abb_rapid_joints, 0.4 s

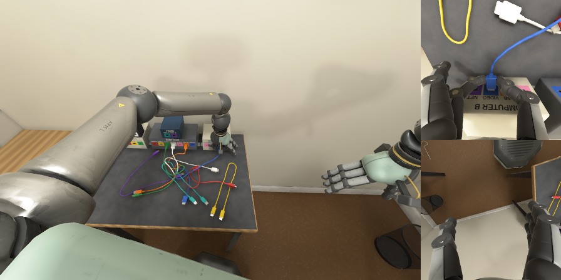R joints 144 57 -139 125 -74 21 59, 423 -332 276, 0 0 -100, 0 100 0, 126, tips 0 -75 145, 23 74 147, 0 74 147, -23 74 147. L joints 85 14 -108 66 -66 -3 62, 643 104 52, 14 1 -99, -16 99 -1, 14, tips 0 17 144, 23 -78 145, 0 -14 146, -23 -87 141. Torso joints 798. Base. Camera 129 18 701, 64 17 -74, 25 -97 0
T_ROB_R: MoveAbsJ [144.0,57.5,-139.1,125.4,-74.4,20.7,58.9], vmax, fine, tool0;
T_ROB_R: g_MoveTo 126.1;
T_ROB_R: Set_thumb [0.0,-75.3,145.1];
T_ROB_R: Set_index [23.0,73.7,146.7];
T_ROB_R: Set_middle [0.0,73.7,146.7];
T_ROB_R: Set_ring [-23.0,73.7,146.7];
T_ROB_L: MoveAbsJ [85.3,14.4,-108.2,66.0,-65.8,-3.4,62.1], vmax, fine, tool0;
T_ROB_L: g_MoveTo 13.5;
T_ROB_L: Set_thumb [0.0,17.0,143.7];
T_ROB_L: Set_index [23.0,-78.4,145.2];
T_ROB_L: Set_middle [0.0,-14.2,145.5];
T_ROB_L: Set_ring [-23.0,-87.0,141.3];
Set_torso [797.9];
Set_base [0.0,0.0,0.0];

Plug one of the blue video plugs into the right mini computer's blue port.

T_ROB_R: MoveAbsJ [143.9,57.4,-139.1,125.3,-74.4,20.7,58.8], vmax, fine, tool0;
T_ROB_R: Set_index [23.0,73.6,146.8];
T_ROB_R: Set_middle [0.0,73.6,146.8];
T_ROB_R: Set_ring [-23.0,73.6,146.8];
T_ROB_L: MoveAbsJ [85.4,14.5,-108.2,66.1,-65.8,-3.8,62.1], vmax, fine, tool0;
T_ROB_L: g_MoveTo 0.0;
T_ROB_L: Set_thumb [0.0,-3.2,134.5];
T_ROB_L: Set_index [23.0,-78.0,145.4];
T_ROB_L: Set_middle [0.0,16.2,129.1];
T_ROB_L: Set_ring [-23.0,-86.9,141.4];
